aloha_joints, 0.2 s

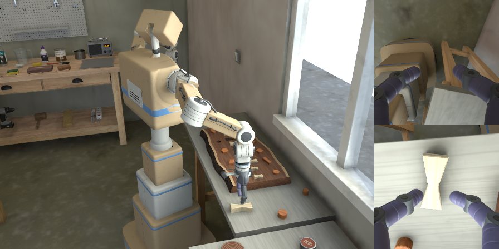R joints 82 118 -109 95 -64 2 1, 56 -653 65, 0 0 -100, 42 91 0, 32, tips 0 -25 146, 0 24 146. L joints 120 65 -123 123 -78 7 -38, 301 399 167, 0 0 -100, 100 -4 0, 40, tips 0 29 146, 0 -28 146. Torso joints 597. Base. Camera -691 -1562 996, 43 78 -45, 87 -50 -4
[2.096, 1.136, -2.154, 2.138, -1.370, 0.123, -0.659, 0.32, 0.000, 0.029, 0.146, 0.000, -0.028, 0.146, 1.429, 2.068, -1.895, 1.649, -1.111, 0.040, 0.012, 0.26, 0.000, -0.025, 0.146, 0.000, 0.024, 0.146, 0.597, 0.000, 0.000, 0.000]

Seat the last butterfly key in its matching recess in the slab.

[2.095, 1.135, -2.154, 2.138, -1.370, 0.122, -0.658, 0.32, 0.000, 0.028, 0.146, 0.000, -0.028, 0.147, 1.447, 2.045, -1.961, 1.600, -1.065, 0.043, 0.039, 0.25, 0.000, -0.024, 0.146, 0.000, 0.023, 0.146, 0.597, 0.000, 0.000, 0.000]
